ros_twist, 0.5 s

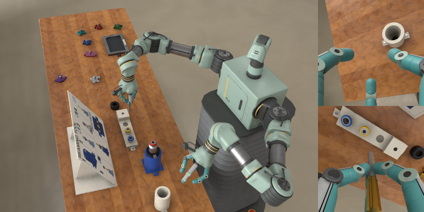R 526 -273 213, 0 0 -100, -17 -99 0, 5, tips 0 -9 146, 10 6 146, -10 6 146. L 493 254 249, 60 5 -80, 1 -100 -6, 58, tips 0 37 147, 32 -19 147, -32 -18 147. Base. Camera 1001 939 1510, -33 -62 -71, -90 44 3

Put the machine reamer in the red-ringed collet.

right_twist: {linear: {x: -0.009, y: 0.210, z: 0.075}, angular: {x: -0.01, y: -0.01, z: 0.29}}
right_gripper: {position: 0.012}
right_thumb: {thumb_x: 0.000, thumb_y: 0.000, thumb_z: 0.000}
right_index: {index_x: 0.000, index_y: 0.000, index_z: 0.000}
right_middle: {middle_x: 0.000, middle_y: 0.000, middle_z: 0.000}
left_twist: {linear: {x: 0.000, y: 0.001, z: 0.000}, angular: {x: 0.00, y: 0.00, z: 0.00}}
left_gripper: {position: 0.058}
left_thumb: {thumb_x: 0.000, thumb_y: 0.000, thumb_z: 0.000}
left_index: {index_x: 0.000, index_y: 0.000, index_z: 0.000}
left_middle: {middle_x: 0.000, middle_y: 0.000, middle_z: 0.000}
cmd_vel: {linear: {x: 0.000, y: 0.000}, angular: {z: 0.000}}
